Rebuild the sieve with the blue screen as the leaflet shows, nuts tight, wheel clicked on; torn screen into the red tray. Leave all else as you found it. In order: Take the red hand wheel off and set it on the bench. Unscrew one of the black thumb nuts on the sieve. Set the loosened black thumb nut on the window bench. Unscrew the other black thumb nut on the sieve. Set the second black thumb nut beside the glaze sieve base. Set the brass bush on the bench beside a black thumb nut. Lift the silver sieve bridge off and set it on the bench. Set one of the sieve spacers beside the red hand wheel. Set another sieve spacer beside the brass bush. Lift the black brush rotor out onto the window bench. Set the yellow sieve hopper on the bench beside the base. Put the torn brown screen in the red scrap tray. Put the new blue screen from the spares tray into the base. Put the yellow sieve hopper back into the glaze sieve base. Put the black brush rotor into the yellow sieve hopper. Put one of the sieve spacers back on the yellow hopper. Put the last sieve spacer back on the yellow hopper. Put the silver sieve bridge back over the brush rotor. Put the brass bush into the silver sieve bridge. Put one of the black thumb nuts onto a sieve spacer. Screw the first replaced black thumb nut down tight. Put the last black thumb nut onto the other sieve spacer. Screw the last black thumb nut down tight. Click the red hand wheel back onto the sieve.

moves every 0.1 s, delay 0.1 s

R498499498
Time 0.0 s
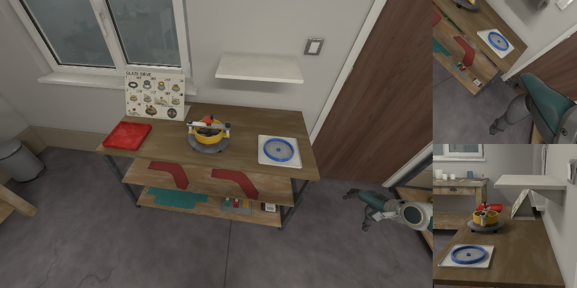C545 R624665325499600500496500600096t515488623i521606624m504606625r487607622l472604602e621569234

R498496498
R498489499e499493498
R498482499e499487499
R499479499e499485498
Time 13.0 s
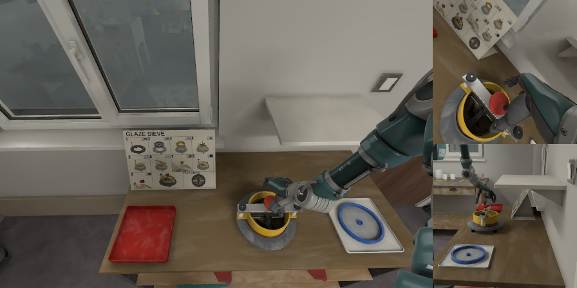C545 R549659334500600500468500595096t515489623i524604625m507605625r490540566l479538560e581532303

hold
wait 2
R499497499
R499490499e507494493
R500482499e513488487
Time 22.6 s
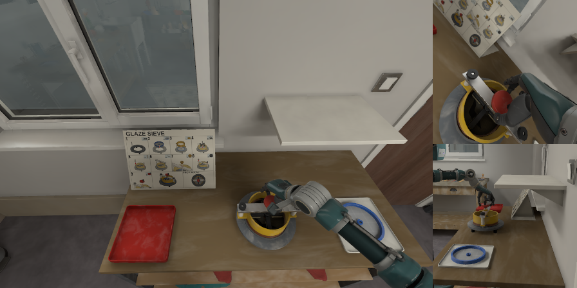C545 R549663335500600500468500595063t515512624i523600626m506579625r490540566l479539559e604609244

Rt506556476i498471502m499471489r500500497l501500497
Rt506554475i499478498m499466487r500500497
R499496502t505553474i499481497m499463486r500500497l501500497
R499489502i499482497r500500497
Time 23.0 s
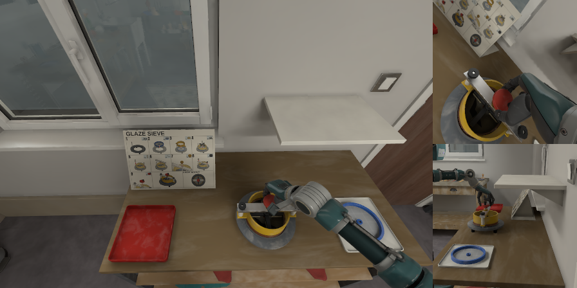C545 R549663335500600499468501595049t517518624i522582629m503581625r490540562l479539556e604609245

R499481502r500500497l500500498
R499476501t502553474r500501497l500500498
R499477501
R499481500t499552474m506464484r500501498l500501498
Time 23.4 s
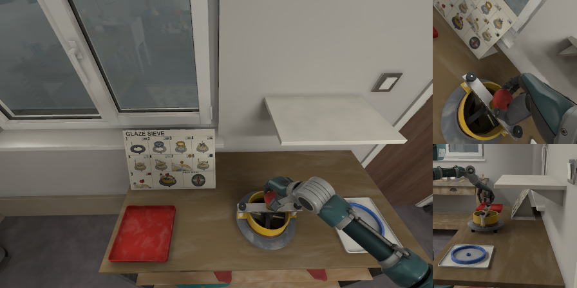C545 R549656334500600499468501595047t520520624i522582628m499580626r490540558l479539553e606606245

R499483501
R499484501t498551475m508464484r499501499
R499485501t497551475i500482498m510463484l500501499
R498487498
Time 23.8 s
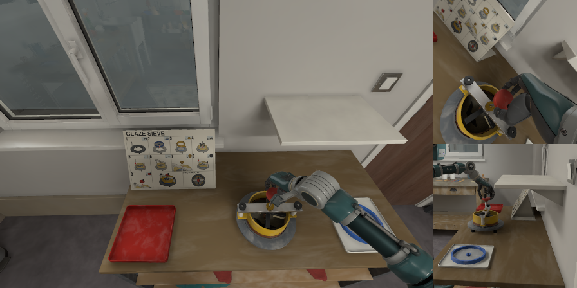C545 R549650335500600500468500595046t519520624i523582628m498580626r490541557l479540552e607604246

R499489498t497551475r500502499l500501499
R500492499m499461483
hold
Rt513548477i494484498m495458483l500501500
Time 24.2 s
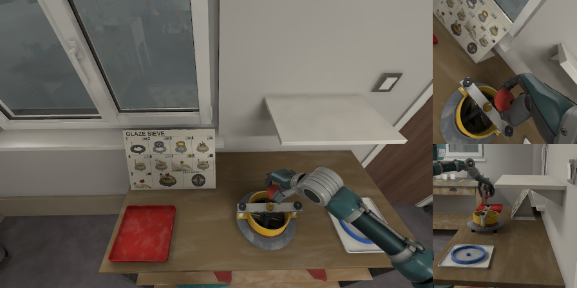C545 R549647335500600500468500595046t503522622i527580628m511585626r490543556l478541551e608603247

R498499499t516542483i494489499m494461486r500501499
Rt517536488i494494500m495464488
Rt515535489i495494500
R501499498500501500500t511540485i495490499m496469490
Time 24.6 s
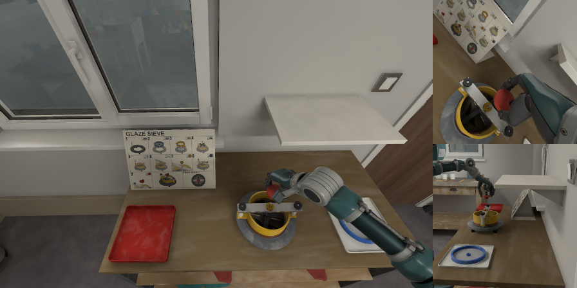C545 R549647335500600500468500595048t511520624i525582628m509584626r490544556l478542551e608603247

R510494492500506500500t506540485i496490499m497470491
R521491486501511500500t503537487i497492499m498473491
R531502480501514500500t502533490i497494500m500474493
R537519477500513500500t501530491i498495500m501475493
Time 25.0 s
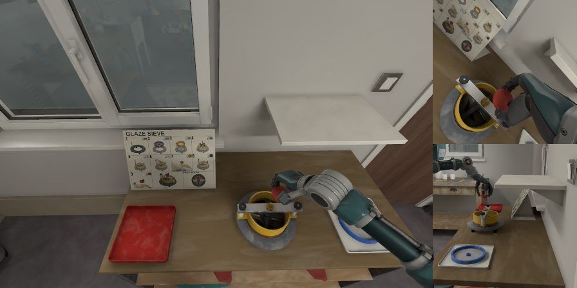C545 R554645331500600501477499597049t517520624i523584628m506583626r490544555l478542551e610600243

R539530476499512499500t500528492i498496500m501475493
R539532477500511499500t500526493i498496500e506487466
R538533478500511500500t500526493i498497500m500474492e500495466
R536535478500511500500t499525494e496501468
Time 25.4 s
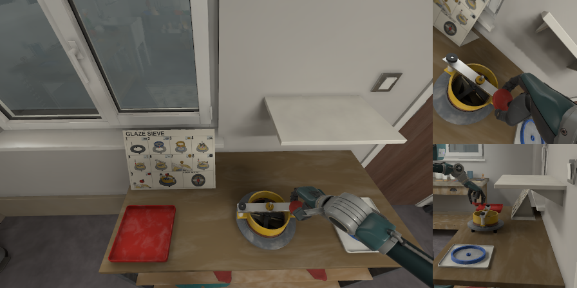C545 R570657323500600500494500600050t517519624i521584628m507583626r490544555l478542551e614593230

R532540480500512499500i500498500m499475493e490512472
R527544483500512499500
R523547486500512499500i500499500m498476493
R521549487500512500500t500525494
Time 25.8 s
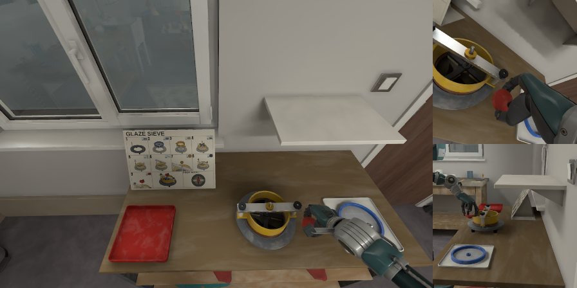C545 R583673315500600500510500599051t516518624i521584628m508582626r490544555l478542551e611597219

R516552490500512500500
R511551493500511499500
R504540497501507499500
R500526498
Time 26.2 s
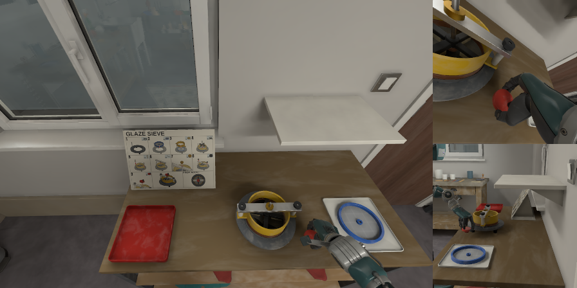C545 R590694312500600500526501597051t516518624i521584628m507582626r490544555l478542551e600610214

R499514500
R500508500
R499503500
hold
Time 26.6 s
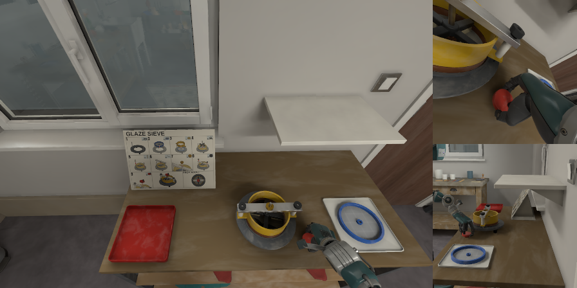C545 R590700312500600501527499596051t516518624i521584628m507582626r490544555l478542551e595616214

Rt499525494i501499500
hold
hold
Rt499513498i500499500m500488497
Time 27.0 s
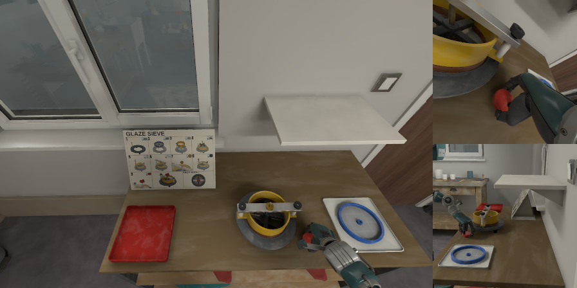C545 R590700312500600501527499596051t515518624i522584628m507582626r490544555l478542551e595616214

Rt501500500i499500500m500499500
R499499500t500499500i499501500m500501500
Rt500499500i500502500m500501500
R499498500t500499500i500503501m500502500
R499496500t500498500i500503501m500502500
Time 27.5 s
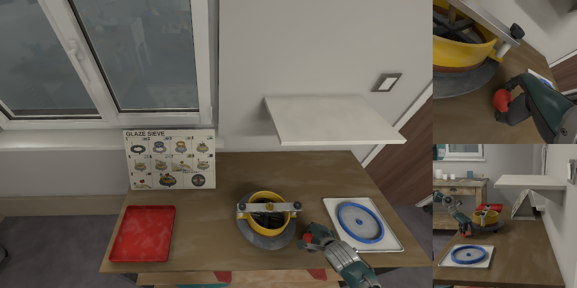C545 R590700312500600500527500596056t516515624i521587628m507585626r490544555l478542551e595616214

R499486499500501500500t500488500i501511499m500508500r500498504l501498503
R499475500500504500500t500487500i501513498m500507500r500499504l500499503
R498467501500510500500i502511498m500504500r500496505l500499503
R498465502500515500500r500498505l501498503e495502494
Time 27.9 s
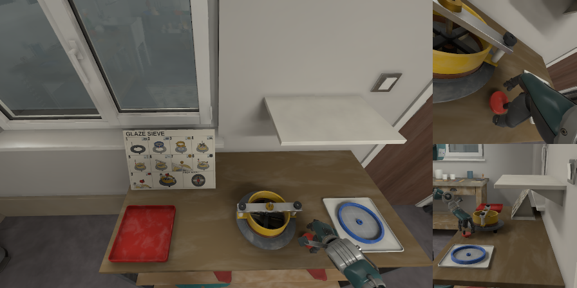C545 R590691312500600500533500594077t515503624i522599626m507592626r490542560l478541554e596614212

R495465505500519500500r500500504l501498505e490509499
R494468509500518500500i501499500r500500504
R494480508500512500500t499500500i500497500r500500502l500501503
Ri500496500r500500502l500500502
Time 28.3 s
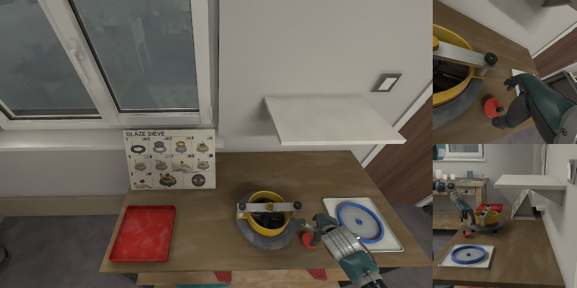C545 R588680314500600501552499585079t516502624i524600626m507591626r490540564l479539558e593617212

R499499500i500496499r500500501
Ri500497499r500500501
Ri500497500
R496494504500504500500t500505500i500497500m499495499
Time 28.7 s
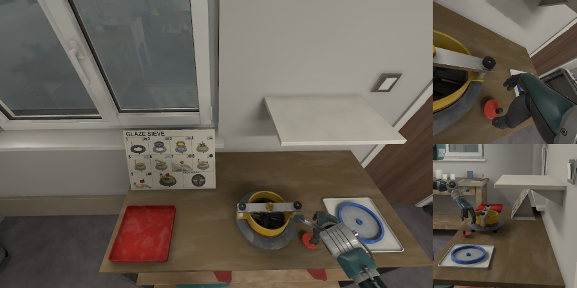C545 R588679315500600500554500584076t515502624i523595625m507591626r490540566l478539560e592618213

R491483512500511500500t500511500i500492500m499489499
R487475519500517500500t500512500i500489500m500488500
R485472522500519500500t500511500i500488500m500490500
R485472523500520500500t500503500i500489500m500495500
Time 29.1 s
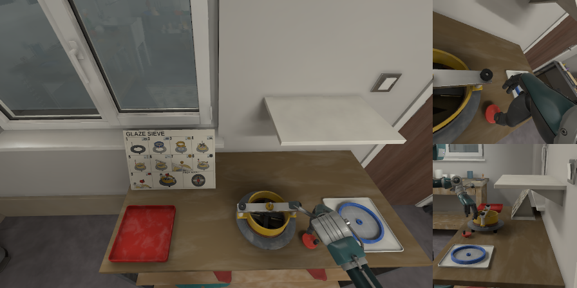C545 R585672320500600500567500574055t515512624i523585625m506580625r490540566l478539560e588623218

R486472522500520500500t500502500i500495500
R486472522499519499500i500499500m500499500
R486473521499519499500t501511499i500496500m500494499r500500499l501501498
R488480519500519500500t501500500i500499500m500499500r500500501l501500500
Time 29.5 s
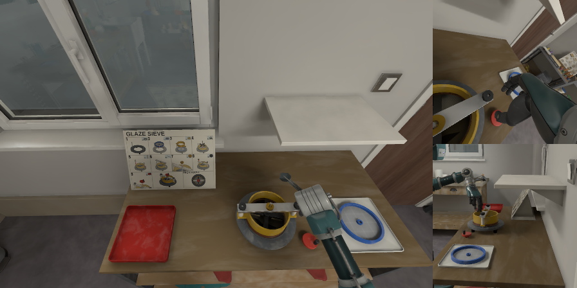C545 R579660330500600500586500551044t515517624i523577625m506576625r490540566l479539559e576632238

R490491515500519500500t501510498i500493499m500495499r500500499l500500499e480506534
R493501510500517500500t500496500i500501500m500503501r500500501l500500501e484504525
R496508505500514500500t499497500
R498510501500509500500
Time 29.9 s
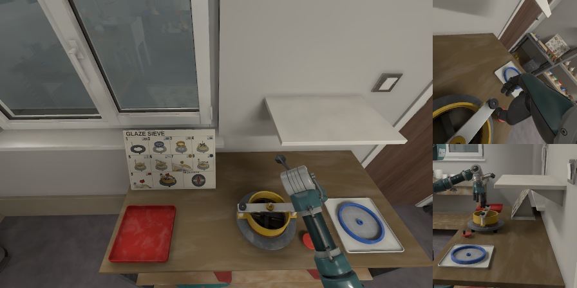C545 R576658334500600500595500531038t516521624i523574625m506574625r490540566l479539559e570634248

R499507499500505500500m500501500
hold
R499500499
hold
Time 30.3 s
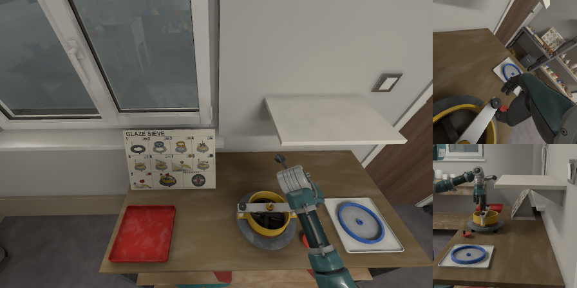C545 R576661335500600500597500525044t515517624i523576625m506576625r490540566l479539560e567635249

hold
R499507499t500505500i500495500m500495500
R499514499
R500518499i500495500m500495500
R500516500t500504500i500495500m500495500
R500511499i500495500m500495500
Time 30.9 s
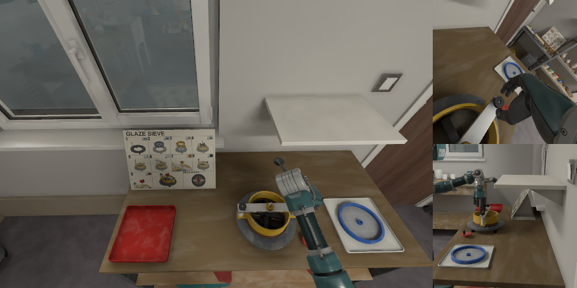C545 R576667335500600500597500525034t515522624i523571625m506571625r490540566l479539560e566635248

R499506499t500503500i500495500m500495500
Rt500503500i500495500m500495500
R499501499t500504500i500495500m500495500
Rt500504500i500499500m500499500
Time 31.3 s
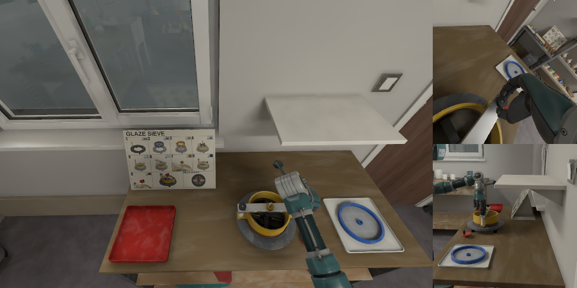C545 R576669335500600500597500525026t515525624i524566626m506565626r490540566l479539560e566636248

Rt500505499i500497499m500497499
Rt501517495i499491497m500491496r500500497l500500498
Rt503528490i498485495m499485493
Rt503530488i497484494m499484492r500500497l501500497
R499500499500494499500t503530488i497483494m499483493r500500497l501501497
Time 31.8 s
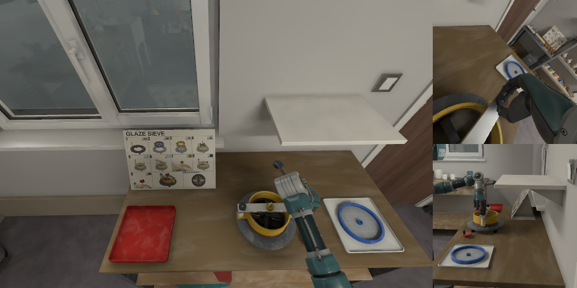C545 R576669335500600500597500525021t515528624i524564625m506564625r490540564l479539558e566636248

R499499499500483499500m500484493r500500497
R499499499500474500500r500500497l500500498
R498499499500470500500r500500497l500500498e531488479
R498499500500470500500
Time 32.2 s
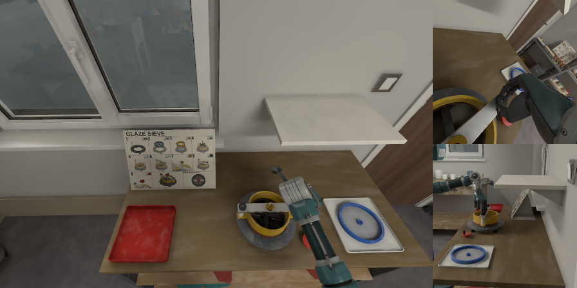C545 R577669335500600499588500548020t520528624i523564625m505562625r490540560l479540555e571634244

R497499500500470500500t496529489i498482494m500486494r500501497l500501498
R498499500500503500500t492529489l500501498
hold
Rt488529488m501489494r499501499l500501498
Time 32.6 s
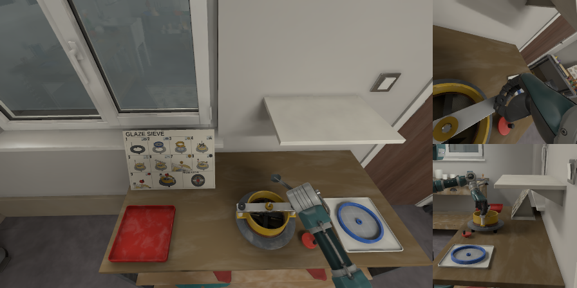C545 R576669335501600499581500558019t522529624i524565626m504561625r490541557l478541552e575632240

hold
hold
R498500501501495501500t490528488m501487494r500501499
R497500501502491501500t490531486i497480492m501486493
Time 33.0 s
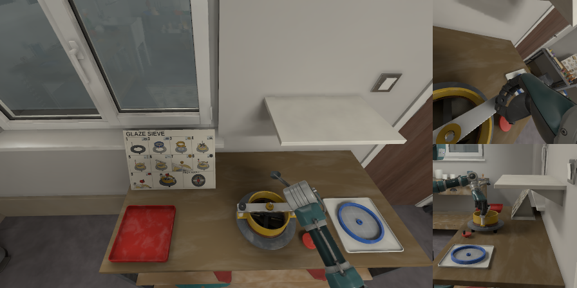C545 R576669335501600499581500559019t522529624i524565626m504561625r490542557l478542551e576632240

R497500501502492501500t490532486m501485493r500501499
hold
R497500501500498501500t489532486
Ri496481493
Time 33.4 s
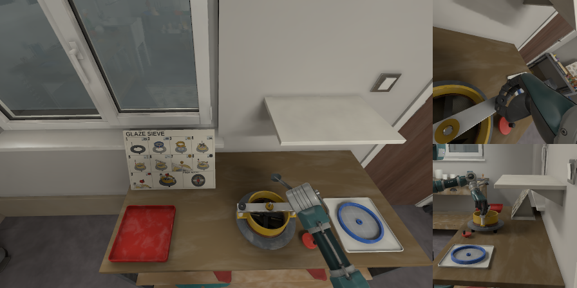C545 R576669335501600500577499564019t521529624i525564625m505561625r490543556l478542551e577632239

hold
R497500501501497501500t489533485
R497500502501493501500
R496500502500490501500t488533486
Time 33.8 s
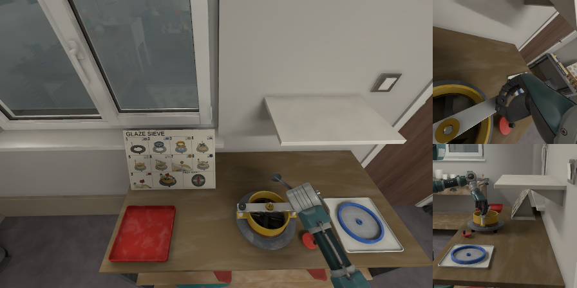C545 R576669335500600500576500565019t519529624i525564625m505562625r490543556l478542551e578631239

hold
Rt496531486m500481491
R500500498500499500500t507531488i497488495
Rt513530489
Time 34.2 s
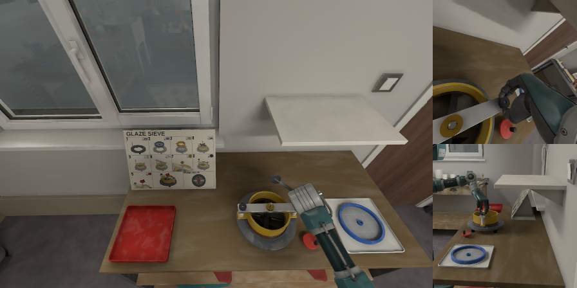C545 R576670335500600500570500571016t500530622i524557624m506565626r490543556l478542551e580630237

Rt513528491i497491497m499481492
Rt505513497i498496499m500491497
R500499498t497500499i500499499m501500500
R500498498t496500499i500499499m501501500
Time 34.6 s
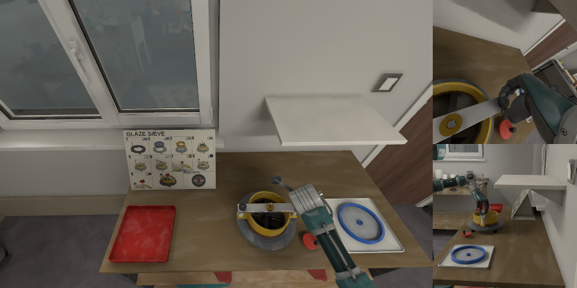C545 R576669335500600501570500572019t504529623i524560625m506566626r490543556l478542551e580630237

Rt497499499i500500499m500501500
Rt499498500i500500499m500502500
R501499498500501500500t499496500i500502500m500503500
R501500498500512500500t506491501i500511500m500509499r500500503l500499504e492504506
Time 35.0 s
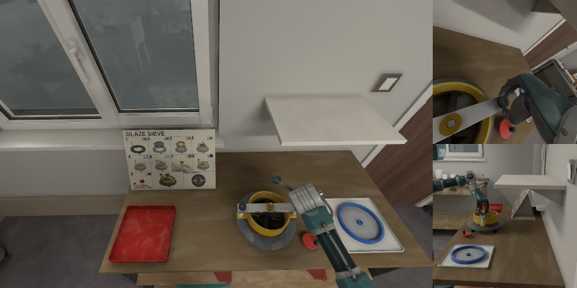C545 R575669335500600500570500571023t500527622i525562624m506568626r490543556l478542551e580630237

R501500498500528500500t510493502i499514501m500507499r500499504l500499503
R499500499500528500500t512495502i498512501m500503500r500498507l501498506
R498500500500516499500t508499501i498504501m500499500r500499504l500500503
R500500499500505499500t505500500i499499500r500501504l500500503
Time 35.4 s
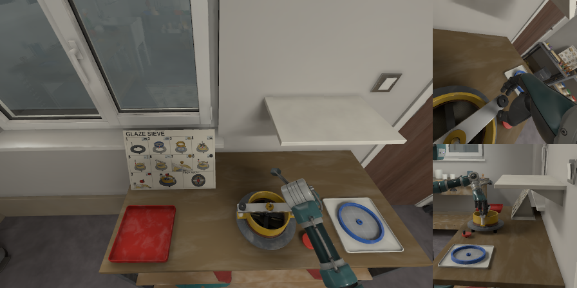C545 R576670335500600500588500547041t512519624i524576625m506575626r490541562l478540556e572634242

Rt503500500r500500502l500500502
Rr500500502
hold
R498499500r500499501l500500501
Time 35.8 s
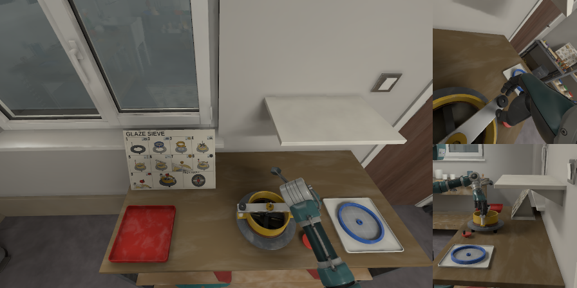C545 R576670335500600500588500547040t515519624i524574625m506574625r490541564l478540558e572634243

Rt500503500i500497500m500496500r500499502l501499502
R499498498t500504500i500496500m500495500
R500498497t500504500i500496500m500495500
Rt500504500i500496500m500495500
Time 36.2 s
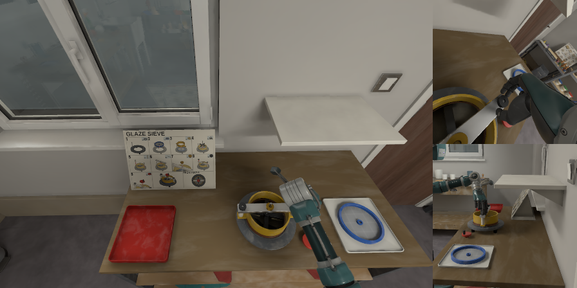C545 R576669335500600500588500547033t515522624i524571625m506570625r490540566l479539560e572634243

R500500499i500496500m500495500
Rt500503500i500496500m500495500
R499499499t500503500i500496500m500499500
Rt500503500i500496500m500501500
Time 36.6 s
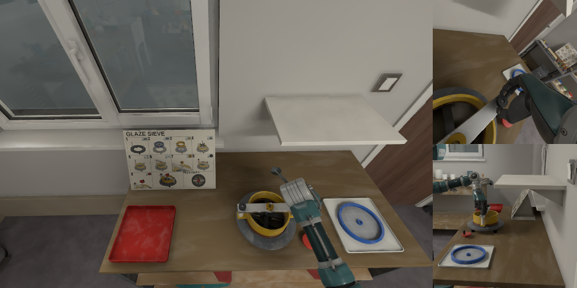C545 R576669335500600500588500547026t515525624i524566625m506566626r490540566l479539560e572634242

R498500499500497500500t500501500i500499500m500498499
R498500499500487500500t501513497i499494498m500491497r500500498l500500498
R499500499500477500500t502522493i498489496m499486495r500500497
R499500498500471500500l501500497e532484482
R499500499500470500500t501521493i499489497m500487495r500500497l501501497
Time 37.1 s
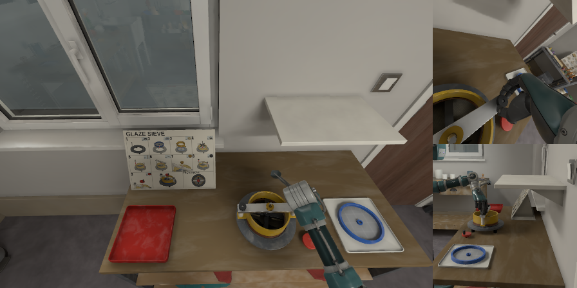C545 R576669335500600500580500560022t516528624i524564625m506565625r490540565l479539558e576632239

R498500499500471500500t501523492i499488497m500487495r500500497
R498500499500471501500t501526491i498486496m500485494r500500497l500500498
R498500499500471501500t501527490r500500497l500500498
R499500499500471501500t501529489i497485495m500484493l500500498
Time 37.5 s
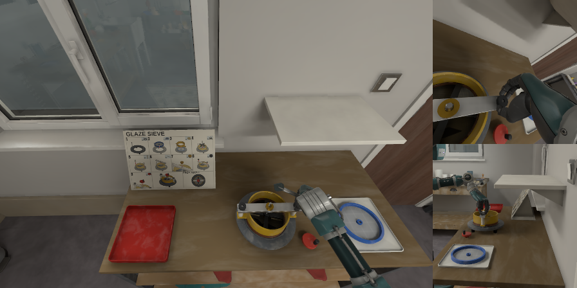C545 R576669335500600500545500589021t516528624i524564625m505564625r490540561l479539555e592622233

R499501498500471500500t501530488r500501497l500501498
R499500498501474500500l500501498e530470500
R499500498501484500500r500501498l500501498
hold
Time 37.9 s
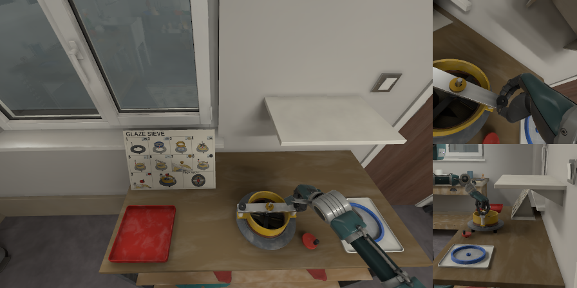C545 R576669335500600500512500599020t516528624i523564625m505564625r490541558l479540553e600614233

Rr499501498l500501499
hold
Rt501527490i498486495m500485494
Rt500512496i499494498m500493497r501500500
Rt500499500i500501500m500500499r501499501l500499500
Rt500499500m500501500
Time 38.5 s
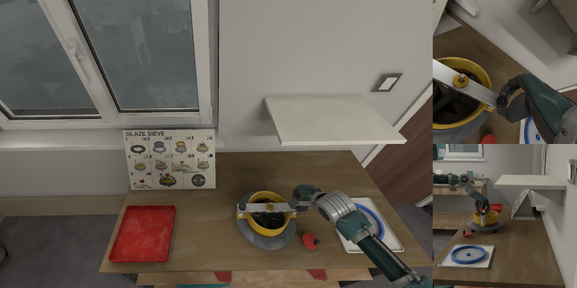C545 R576669335500600501507499600021t516528624i524564625m505564625r490542556l478542551e602612233

Rt500499500i500502500m500501500
Rt500498500i500502500m500502500
Rt500496500i500503500m500503500
Rt500491500i500510500m501510500r499500503l501500501
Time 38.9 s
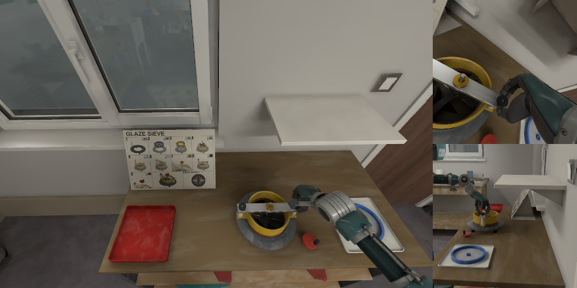C545 R576669335500600501507500600028t516525624i524568625m505568625r491541557l478541551e602612233

R499499500500500500500t500491500i500510500m501513500r500499504l501499505
Ri500507500m501508500r500500507
Rr500500505l500499503
Rm500499500l500500502
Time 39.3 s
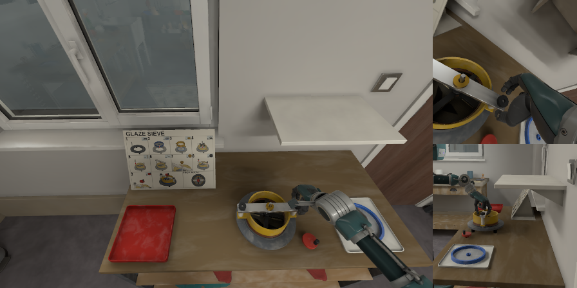C545 R576669335499600500507500600046t515517624i524577625m506578625r491540563l479540556e602612233

Rr500500502l500500502
Rr500500502
R499499499l500500502
hold
hold
Rl501500501
hold
hold
R499500499
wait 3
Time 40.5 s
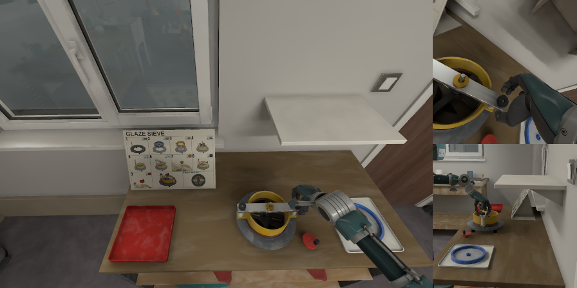C545 R576670335500600500507500600046t516516624i524577625m506578625r490540566l479539559e602612233

hold
hold
R499499498
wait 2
R500499499
hold
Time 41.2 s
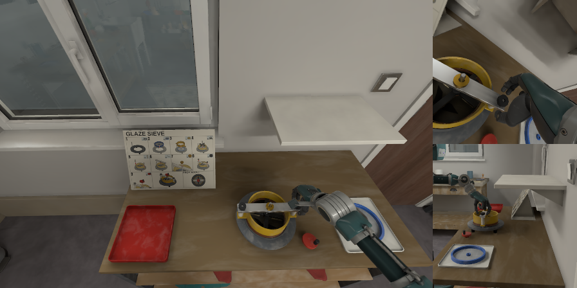C545 R576669335500600500507500600046t516516624i524577625m506578625r490540566l479539559e602612233

hold
R500499506
R502498513
R508498515
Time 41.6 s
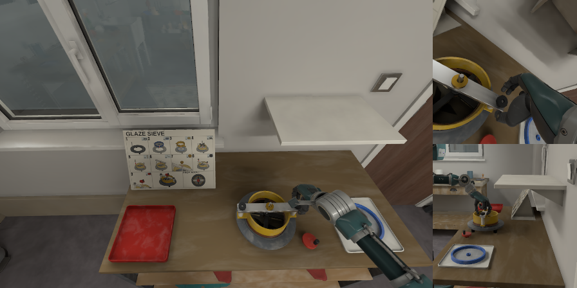C545 R577669337500600500507500600046t516516624i524577625m506578625r490540566l479539559e602612235

R514499513
R513499515t498504500
R506499520t498508500
R493498520t499509500
